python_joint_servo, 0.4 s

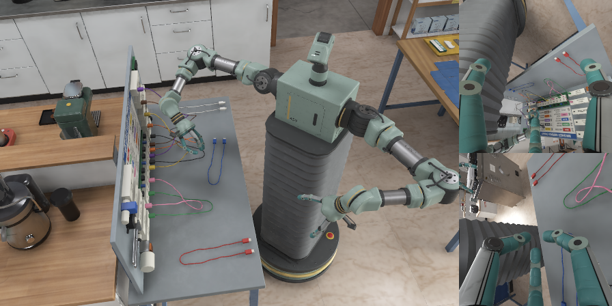R joints 23 91 -43 103 -56 72 -111, 354 -368 238, 11 78 -61, -15 -59 -79, 24, tips 0 -17 146, 18 10 146, -18 11 147. L joints 96 71 -97 122 -88 76 52, 383 230 286, -2 -53 -85, 88 39 -27, 142, tips 0 82 147, 71 -41 147, -71 -41 147. Torso joints 482. Base. Camera 1164 479 1491, -51 -43 -74, -61 79 -4
right.servo_j([0.393, 1.589, -0.758, 1.797, -0.982, 1.256, -1.944])
right.gripper.move(0.024)
right.move_thumb(0.000, -0.017, 0.146)
right.move_index(0.018, 0.010, 0.146)
right.move_middle(-0.018, 0.011, 0.147)
left.servo_j([1.678, 1.239, -1.701, 2.131, -1.529, 1.322, 0.905])
left.gripper.move(0.142)
left.move_thumb(0.000, 0.082, 0.147)
left.move_index(0.071, -0.041, 0.147)
left.move_middle(-0.071, -0.041, 0.147)
torso.move(0.482)
base.move(0.000, 0.000, 0.000)

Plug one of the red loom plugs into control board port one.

right.servo_j([0.609, 1.288, -0.737, 1.763, -1.447, 1.647, -1.950])
left.servo_j([1.678, 1.240, -1.701, 2.132, -1.529, 1.322, 0.904])
